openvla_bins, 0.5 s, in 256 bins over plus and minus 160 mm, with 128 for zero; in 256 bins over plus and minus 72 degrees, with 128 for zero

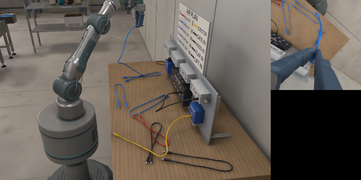R 20 -435 1663, 1 87 50, -45 -44 78, 9. Base. Camera 1663, -1 -87 -50

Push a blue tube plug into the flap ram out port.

117 167 94 128 124 125 16 128 128 128
